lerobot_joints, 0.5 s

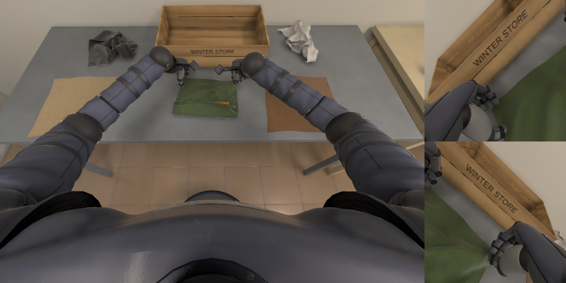R joints 50 25 -61 85 23 -66 49, 643 -100 44, 8 0 -100, 99 10 8, 0, tips 16 44 122, 21 55 125, 4 52 124, -13 50 121, -27 52 109. L joints 48 24 -53 76 31 -62 32, 663 127 30, 1 0 -100, -98 19 -1, 39, tips 15 -20 124, 21 -74 125, 4 -74 125, -13 -75 121, -28 -76 110. Torso joints 709. Base. Head 0 66. Camera 110 0 597, 41 0 -91, 0 -100 0
{"right_j1.pos": 49.7, "right_j2.pos": 24.8, "right_j3.pos": -60.9, "right_j4.pos": 84.8, "right_j5.pos": 22.9, "right_j6.pos": -65.6, "right_j7.pos": 48.8, "right_grip.pos": 0, "right_thumb_x.pos": 15.7, "right_thumb_y.pos": 43.7, "right_thumb_z.pos": 122.4, "right_index_x.pos": 21.1, "right_index_y.pos": 55.4, "right_index_z.pos": 124.9, "right_middle_x.pos": 4.0, "right_middle_y.pos": 52.2, "right_middle_z.pos": 123.8, "right_ring_x.pos": -12.6, "right_ring_y.pos": 50.2, "right_ring_z.pos": 121.4, "right_little_x.pos": -27.5, "right_little_y.pos": 52.3, "right_little_z.pos": 109.2, "left_j1.pos": 48.4, "left_j2.pos": 23.6, "left_j3.pos": -53.4, "left_j4.pos": 76.2, "left_j5.pos": 30.9, "left_j6.pos": -61.7, "left_j7.pos": 31.7, "left_grip.pos": 41, "left_thumb_x.pos": 14.6, "left_thumb_y.pos": -19.7, "left_thumb_z.pos": 124.3, "left_index_x.pos": 20.9, "left_index_y.pos": -73.9, "left_index_z.pos": 125.5, "left_middle_x.pos": 4.0, "left_middle_y.pos": -74.1, "left_middle_z.pos": 125.5, "left_ring_x.pos": -12.6, "left_ring_y.pos": -74.5, "left_ring_z.pos": 121.4, "left_little_x.pos": -27.7, "left_little_y.pos": -76.3, "left_little_z.pos": 109.5, "t1.pos": 708.7, "forward.pos": 0.0, "left.pos": 0.0, "turn_left.pos": 0.0, "pan.pos": 0.1, "tilt.pos": 65.9}

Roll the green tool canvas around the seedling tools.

{"right_j1.pos": 49.7, "right_j2.pos": 24.8, "right_j3.pos": -60.9, "right_j4.pos": 84.8, "right_j5.pos": 22.9, "right_j6.pos": -65.6, "right_j7.pos": 48.7, "right_grip.pos": 0, "right_thumb_x.pos": 16.5, "right_thumb_y.pos": 49.1, "right_thumb_z.pos": 120.4, "right_index_x.pos": 20.6, "right_index_y.pos": 50.1, "right_index_z.pos": 122.9, "right_middle_x.pos": 4.0, "right_middle_y.pos": 52.0, "right_middle_z.pos": 123.7, "right_ring_x.pos": -12.6, "right_ring_y.pos": 50.8, "right_ring_z.pos": 121.4, "right_little_x.pos": -27.8, "right_little_y.pos": 51.7, "right_little_z.pos": 109.2, "left_j1.pos": 48.5, "left_j2.pos": 22.4, "left_j3.pos": -53.6, "left_j4.pos": 73.5, "left_j5.pos": 30.9, "left_j6.pos": -60.6, "left_j7.pos": 31.0, "left_grip.pos": 44, "left_thumb_x.pos": 14.6, "left_thumb_y.pos": -18.4, "left_thumb_z.pos": 124.3, "left_index_x.pos": 20.9, "left_index_y.pos": -75.2, "left_index_z.pos": 125.4, "left_middle_x.pos": 4.0, "left_middle_y.pos": -75.2, "left_middle_z.pos": 125.5, "left_ring_x.pos": -12.6, "left_ring_y.pos": -75.8, "left_ring_z.pos": 121.3, "left_little_x.pos": -27.7, "left_little_y.pos": -77.6, "left_little_z.pos": 109.5, "t1.pos": 708.7, "forward.pos": -0.1, "left.pos": 0.0, "turn_left.pos": 0.0, "pan.pos": 0.0, "tilt.pos": 65.9}
